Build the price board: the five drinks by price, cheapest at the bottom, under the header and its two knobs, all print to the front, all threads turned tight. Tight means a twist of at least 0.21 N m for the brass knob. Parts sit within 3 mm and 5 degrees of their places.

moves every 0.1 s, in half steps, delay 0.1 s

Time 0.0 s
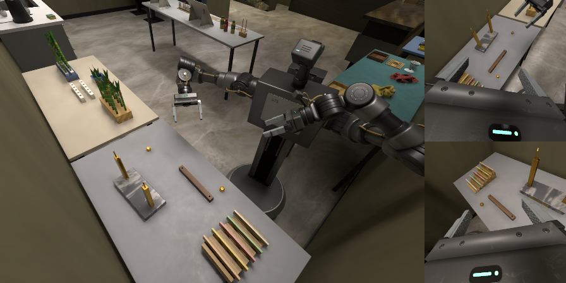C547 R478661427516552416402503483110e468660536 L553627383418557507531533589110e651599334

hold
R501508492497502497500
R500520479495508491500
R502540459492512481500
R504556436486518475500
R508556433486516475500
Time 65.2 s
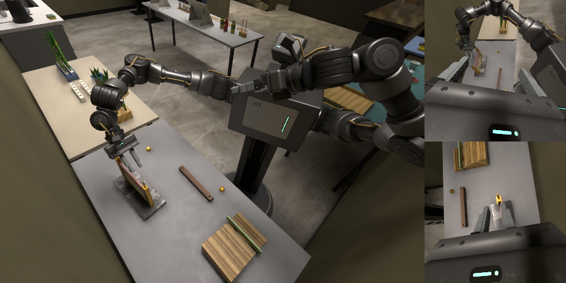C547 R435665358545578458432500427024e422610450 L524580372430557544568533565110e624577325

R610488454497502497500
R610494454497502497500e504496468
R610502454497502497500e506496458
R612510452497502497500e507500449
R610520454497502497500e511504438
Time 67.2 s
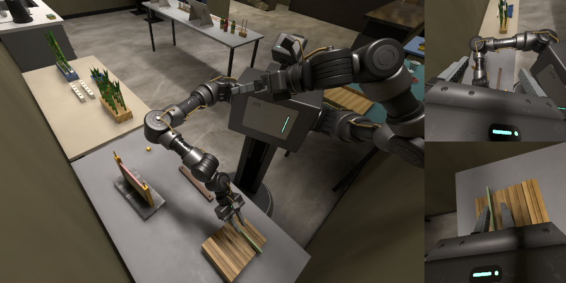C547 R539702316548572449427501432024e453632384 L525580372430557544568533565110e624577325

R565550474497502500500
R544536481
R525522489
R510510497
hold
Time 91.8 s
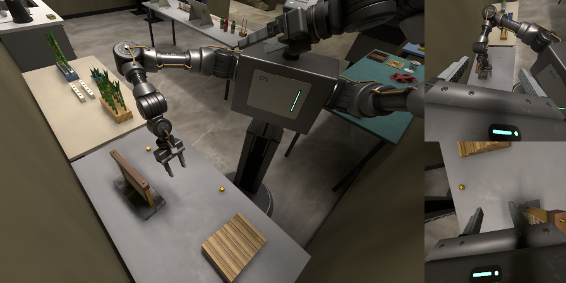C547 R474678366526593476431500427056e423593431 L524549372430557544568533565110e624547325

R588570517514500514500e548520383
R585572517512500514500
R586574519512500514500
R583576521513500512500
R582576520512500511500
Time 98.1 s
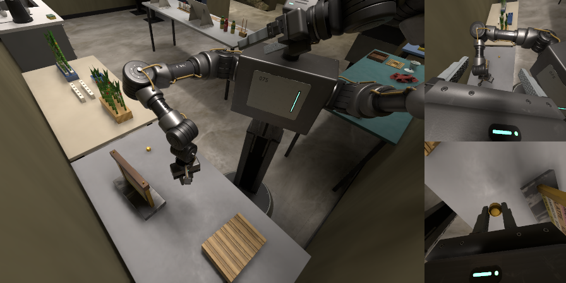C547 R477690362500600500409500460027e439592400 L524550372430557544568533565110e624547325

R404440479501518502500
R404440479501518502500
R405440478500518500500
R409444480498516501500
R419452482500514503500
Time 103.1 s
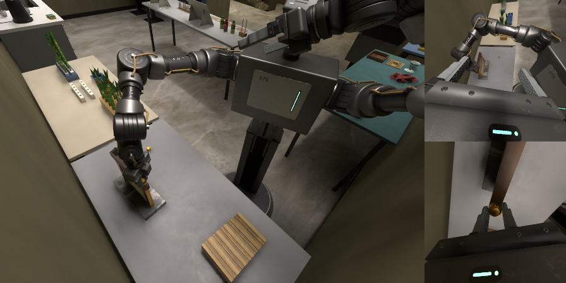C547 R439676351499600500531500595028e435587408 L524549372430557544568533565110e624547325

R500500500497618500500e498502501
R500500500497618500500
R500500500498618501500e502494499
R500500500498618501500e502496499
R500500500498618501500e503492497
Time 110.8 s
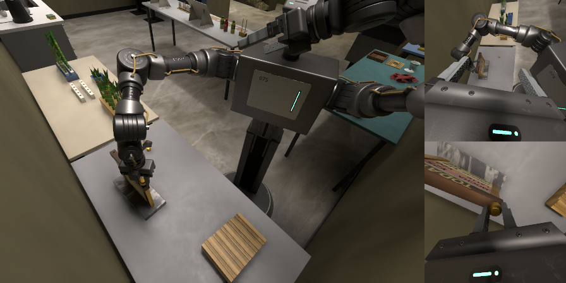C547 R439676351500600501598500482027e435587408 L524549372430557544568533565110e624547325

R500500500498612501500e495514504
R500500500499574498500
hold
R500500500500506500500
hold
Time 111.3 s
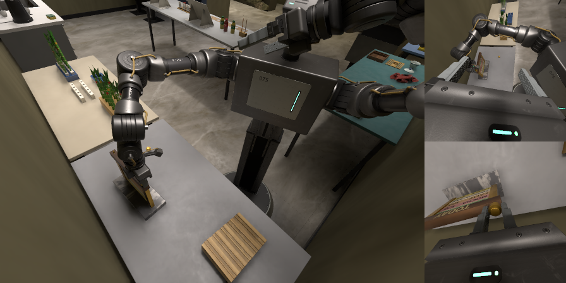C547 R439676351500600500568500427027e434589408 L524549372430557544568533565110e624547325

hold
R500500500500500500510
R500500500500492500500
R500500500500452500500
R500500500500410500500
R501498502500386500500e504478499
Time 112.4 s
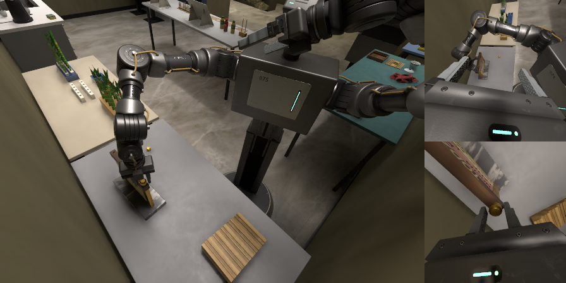C547 R439676351500600500591500541037e435584408 L524549372430557544568533565110e624547325

R501500502501378502500e503492497
R500498500501380502500e500500500
R500500500500380500500
R500500500500382500500e498502501
R500500500500380500500
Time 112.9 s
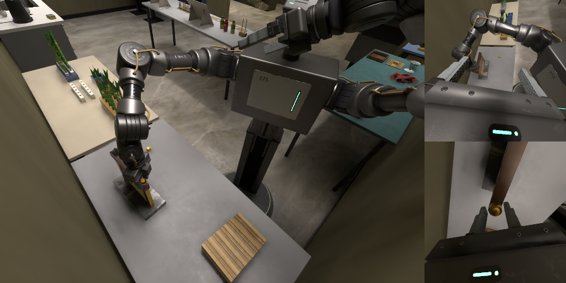C547 R439676351500600500510500600037e436582407 L524549372430557544568533565110e624547325

R500500500500382500500e498504501
R500500500500380500500
R501500502500382500500e500500500
R501498502501380502500e498502501
R500500500500380500500
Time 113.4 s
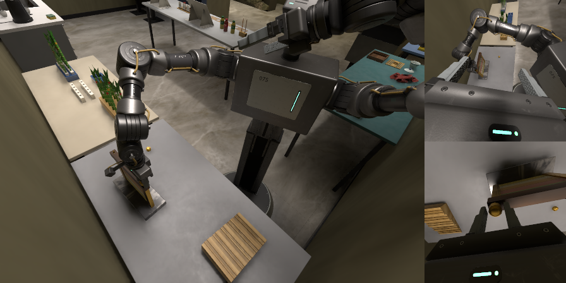C547 R439676351500600500419500558037e436581407 L524549372430557544568533565110e624547325

R498500501500380500500e500500500
R500500500500380500500
R500500500500382500500e500504497
R502498499500380500500
R500498500500380500500e499506498
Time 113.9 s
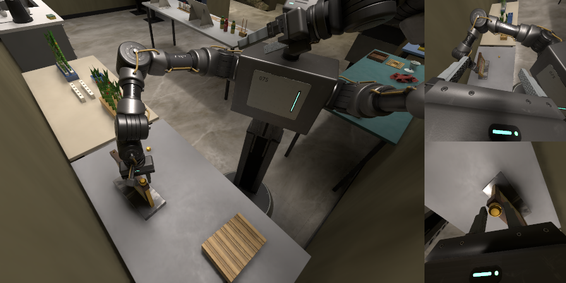C547 R439676351500600500409500459037e436581407 L524549372430557544568533565110e624547325

R500500500501380502500
R500500500500380500500e497506503
R501500502500390500500
R500500500500428500500
hold
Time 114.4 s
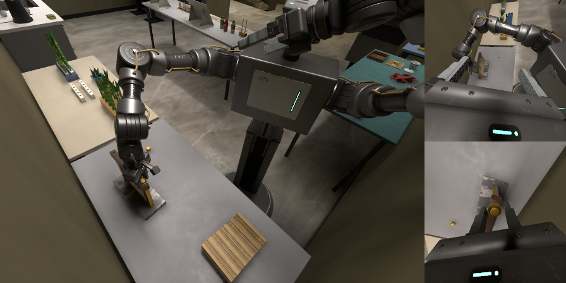C547 R439676351500600500485500401037e436582407 L524549372430557544568533565110e624547325

R500498500500494500500
R500498500500500500485
hold
R500500500
hold
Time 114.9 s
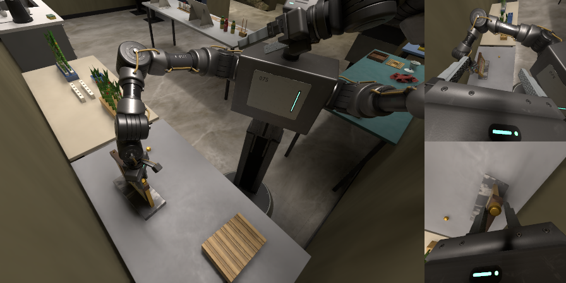C547 R439676351500600500491500400030e436581407 L524549372430557544568533565110e624547325

hold
hold
R500500500500508500494
R500500500500546500500
R500500500500590500500
R502500499500614500500
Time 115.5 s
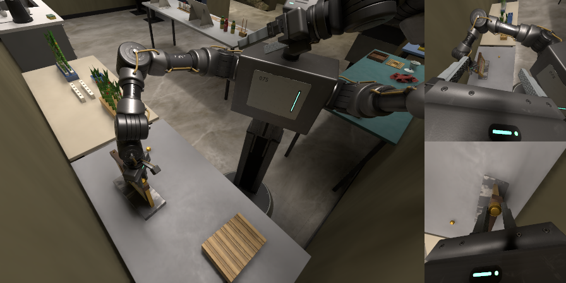C547 R439676351500600500471500404027e436582407 L524549372430557544568533565110e624547325

R502500499500618500500
R502500499498620501500
R502500499498622501500e495510504
R502500499497618500500e498502501
R500500500497618500500
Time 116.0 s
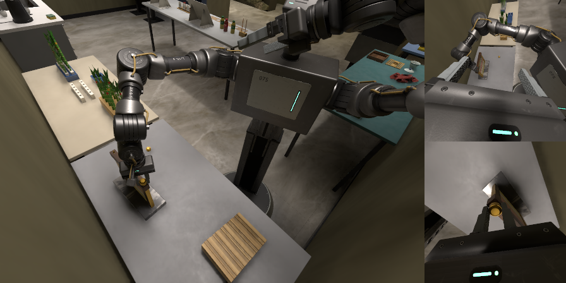C547 R439676351500600500403500477026e435587408 L524549372430557544568533565110e624547325

R500500500498620501500e500500500
R500500500500620500500
R500500500500620500500e503494497
R500500500500620500500
R500500500500620500500e502496499
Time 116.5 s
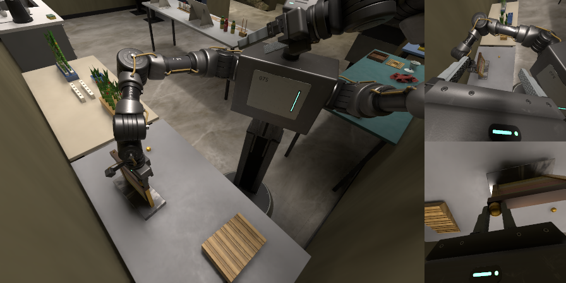C547 R439676351500600500431500572026e434587408 L524549372430557544568533565110e624547325

R500500500500620500500e500498500
R500500500498620501500
R500500500498618501500e498500504
R500500500499618498500
R500500500499620498500e502496499
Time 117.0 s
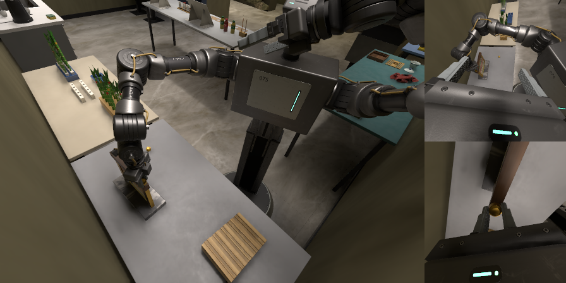C547 R439676351499600500528500596026e434587408 L524549372430557544568533565110e624547325

R500500500500620500500
R500500500500618500500e502496499
R500500500498620501500e500498500
R500500500498620501500e502494499
R500500500498620501500e502496499
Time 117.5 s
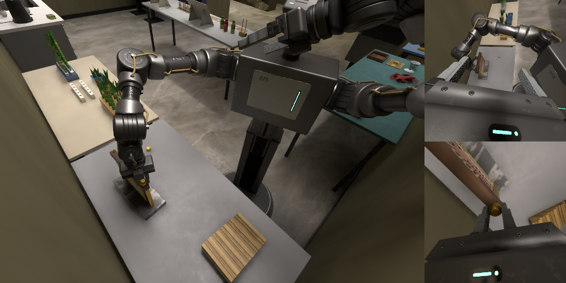C547 R439676351500600500597500524026e434587408 L524549372430557544568533565110e624547325

R499500498500620500500
R499500498500620500500e498506501
R499500498498612501500e498504501
R499500498498572501500
R499500498498532501500
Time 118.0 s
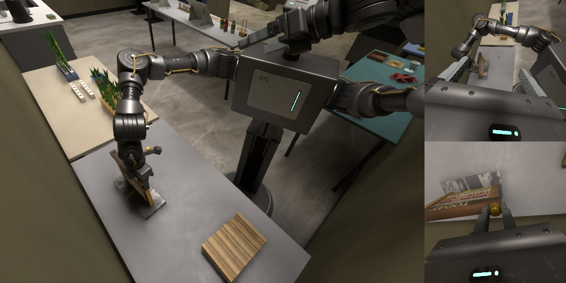C547 R439676351500600500573500431026e434587408 L525549372430557544568533565110e624547325

hold
hold
R499500498500498500511
R499500498500490500500
R500500500500452500500e503486500
R500500500500410500500
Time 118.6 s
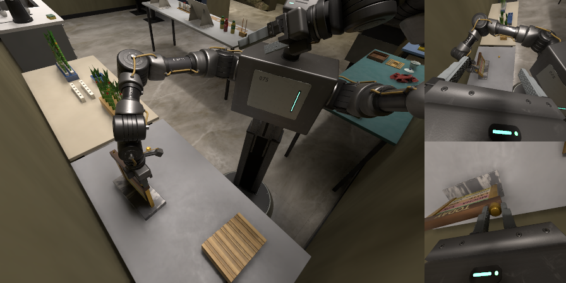C547 R439676351500600500569500428032e434588408 L525549372430557544568533565110e624547325

R500500500500386500500
R501500502500380500500e506480498
R501498502500380500500
R500498500500380500500
R500500500500380500500e503494497
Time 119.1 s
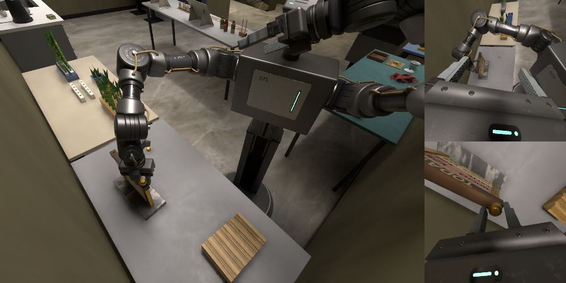C547 R439676351500600500599500511037e436583408 L524549372430557544568533565110e624547325

R502500499500380500500e500500500
R500502500501380502500
R500500500501380502500e498504501
R501498502500380500500
R500500503500380500500
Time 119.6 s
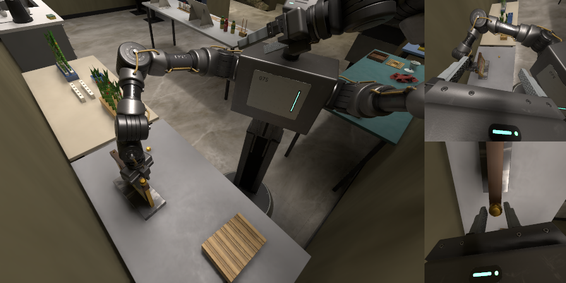C547 R439676350500600500540500592037e436582407 L524549372430557544568533565110e624547325

R500500500500382500500e500500500
R500500500501380502500
R500500500500380500500e498504501
R500498500500380500500
R500500500500382500500e497506503
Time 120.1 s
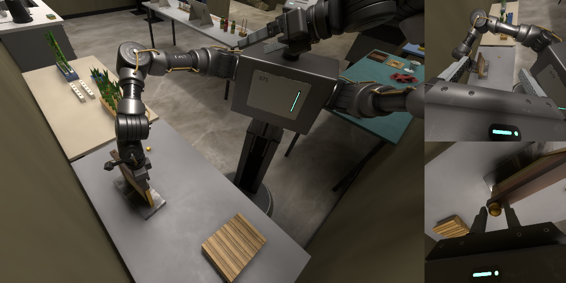C547 R439676351500600500440500580037e436582407 L524549372430557544568533565110e624547325

R500498500500382500500
R500500500500382500500e499506498
R500500500500380500500
R500500500500380500500e498502501
R500500500500380500500
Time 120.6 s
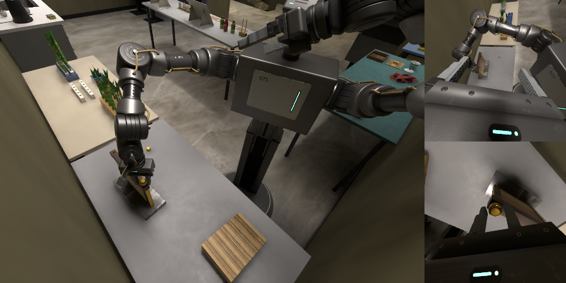C547 R439676351500600500401500489037e436582407 L524549372430557544568533565110e624547325

R500500500500382500500e498504501
R501500502501382502500
R501500502500380500500e498504501
R500498500500388500500
R500500500500426500500
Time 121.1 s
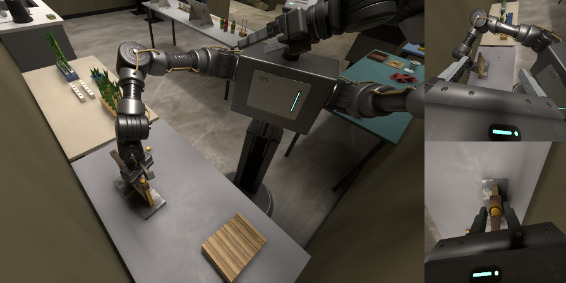C547 R439676351500600500459500409037e436582407 L524549372430557544568533565110e624547325

hold
R500500500500494500500
R500498500500500500485
hold
hold
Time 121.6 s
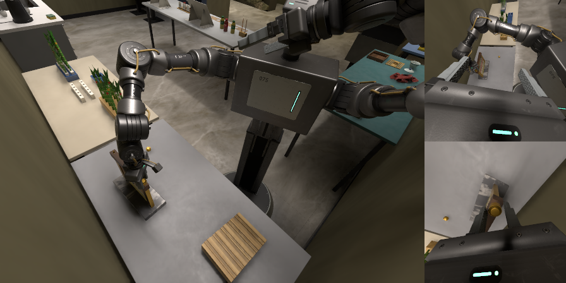C547 R439676351500600500492500400037e437581407 L524549372430557544568533565110e624547325

hold
R500500500500508500500
R500500500500546500495
R500500500500590500500
R500500500500614500500
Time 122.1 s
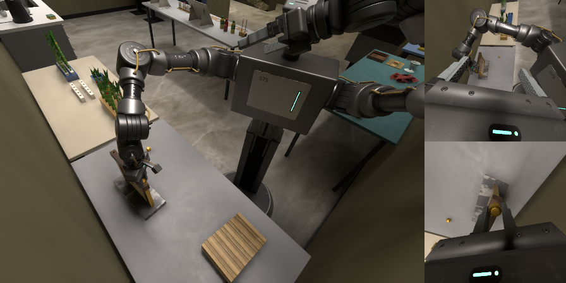C547 R439676351500600500480500402026e436582407 L524549372430557544568533565110e624547325

R500500500500618500500
R500500500500618500500
R500500500498620501500e495510504
R500500500498620501500
R500500500498620501500e497506503
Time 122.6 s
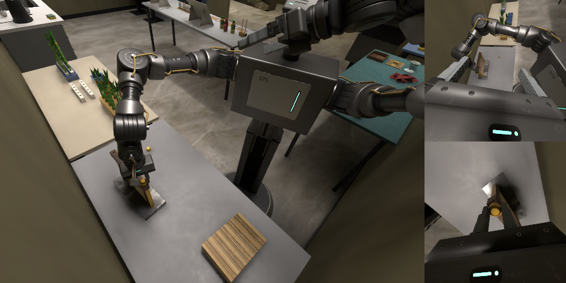C547 R439676351500600500406500466026e435587408 L524549372430557544568533565110e624547325

R500500500500620500500e502496499
R500500500500618500500
R500500500500620500500e502496499
R500500500500618500500
R500500500498618501500e498498504
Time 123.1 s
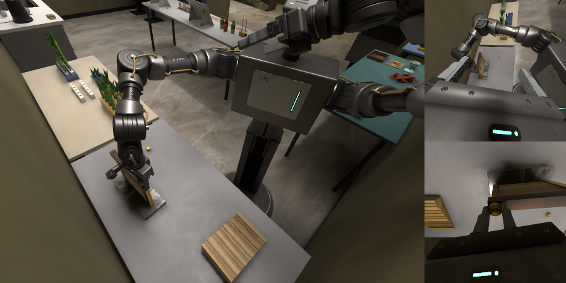C547 R439676351500600500424500565026e434587408 L524549372430557544568533565110e624547325

R500500500498620501500e498498504
R500500500500620500500e500494503
R500500500499620498500e500498500
R500500500500620500500
R500500500500620500500e502498499
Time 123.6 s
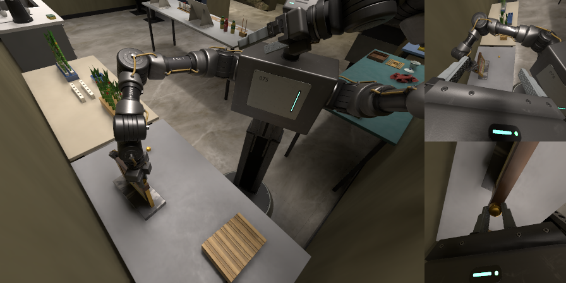C547 R439676351500600500518500598026e434587408 L525549372430557544568533565110e624547325

R500500500500620500500
R500500500500620500500e501492502
R500500500498618501500
R500500500498618501500e500498500
R500500500500618500500e500500500
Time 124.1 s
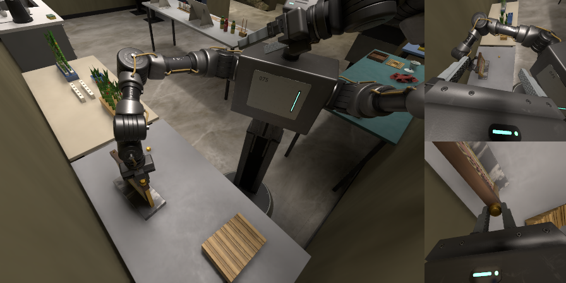C547 R439676351500600500594500533026e434587408 L525549372430557544568533565110e624547325

R500500500500620500500e500500500
R500500500500622500500e500500500
R500500500500614500500
R500500500500572500500
R500500500500530500500
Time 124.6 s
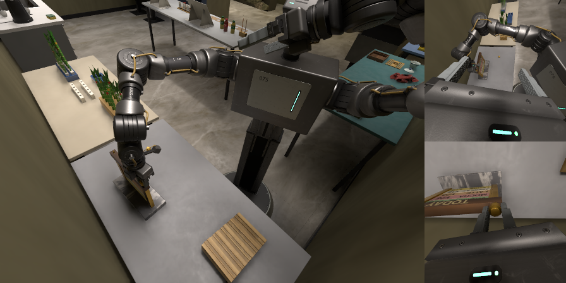C547 R439676351500600500577500437026e434587408 L525549372430557544568533565110e624547325

hold
hold
R500500500500500500511
hold
hold
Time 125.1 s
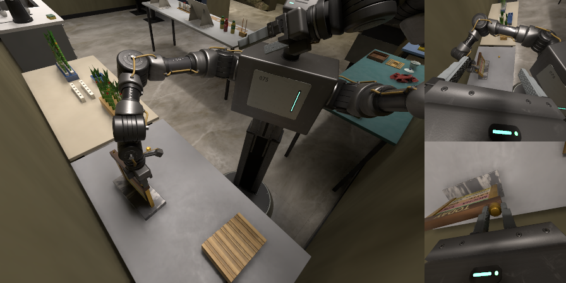C547 R439677351500600500568500427030e434588408 L525549372430557544568533565110e624547325

hold
R500500500500492500500
R500500500500452500500e503486500
R500498500500410500500
R501498502500386500500
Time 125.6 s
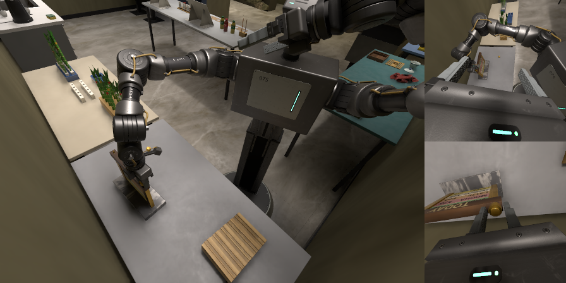C547 R439677351500600500582500442037e434588408 L524549372430557544568533565110e624547325

R501498502500382500500e506480498
R500500500500382500500
R500498500500380500500
R502500499500380500500
R502500499500380500500e502496499
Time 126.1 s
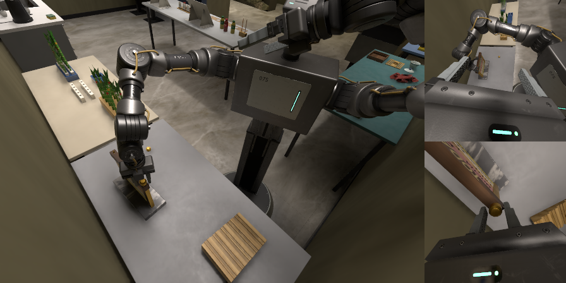C547 R439676351500600500591500541037e436583407 L524549372430557544568533565110e624547325

R500500500500380500500e498504501
R498500501500380500500
R498500501500382500500e498502501
R500500500501382502500
R500500500500380500500e497506503
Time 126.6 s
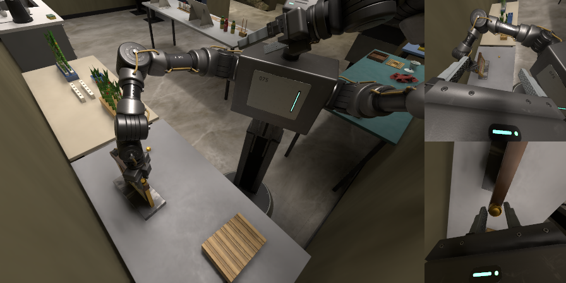C547 R439676351500600500510500600037e436582407 L524549372430557544568533565110e624547325

R501498502500380500500
R501500502500380500500e497504503
R502498499500380500500
R500500500500382500500e500504497
R500498500498380501500
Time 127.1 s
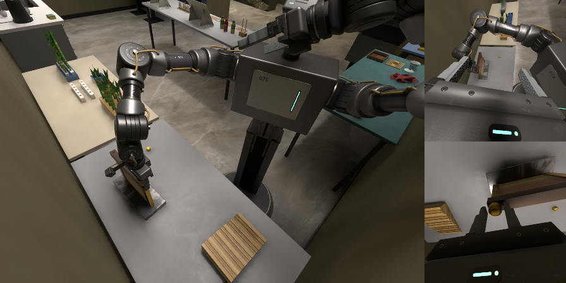C547 R439676351500600500419500559037e436582407 L524549372430557544568533565110e624547325

R500502500500380500500e498504501
R500500500500380500500
R500500500500380500500e497506503
R500498500500380500500
R500500500501382502500e498504501
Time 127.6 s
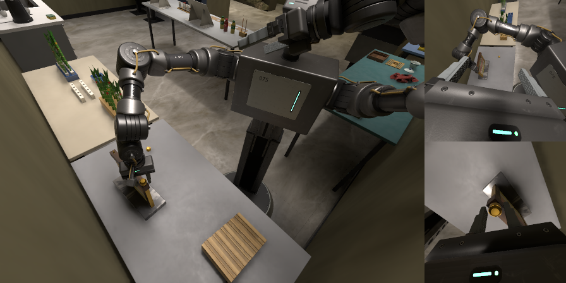C547 R439676351500600500409500459037e436582407 L525549372430557544568533565110e624547325

R500498500500380500500
R501500502500380500500
R500500500500388500500
R500500500500426500500
hold
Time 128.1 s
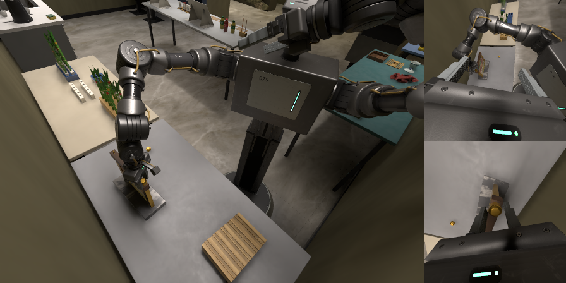C547 R439677351500600500486500401037e437580407 L524549372430557544568533565110e624547325

hold
R500500500500500500485
hold
hold
hold
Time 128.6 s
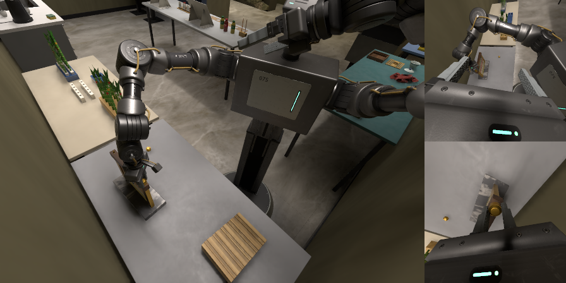C547 R439677351500600500492500400027e437580407 L524549372430557544568533565110e624547325

R502500499500508500500
R503500500500548500494
R503500500500590500500
R502500499500614500500
R502500499500620500500
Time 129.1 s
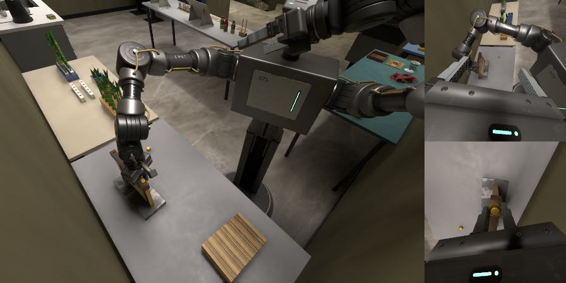C547 R439677351500600500453500412026e436582407 L524549372430557544568533565110e624547325

R502500499498622501500
R502500499498620501500
R500500500497620500500
R500500500497620500500e497506503
R500500500500620500500
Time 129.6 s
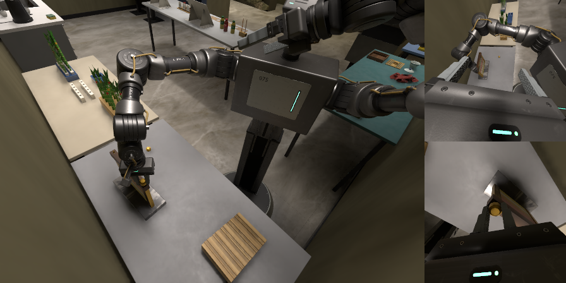C547 R439677351500600500400500497026e434587408 L524549372430557544568533565110e624547325

R500500500500614500500e502496499
R500500500500590500500e503492497
R500500500500560500500
R500500500500544500500
R500500500500540500500
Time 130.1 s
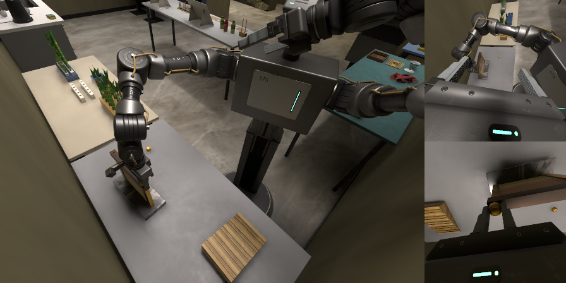C547 R439677351500600500427500568026e434587408 L525549372430557544568533565110e624547325

R500500500500540500500
R500500500500544500500e500500500
R500500500500570500500e503492497
R500500500500598500500
R500500500500616500500e502496499
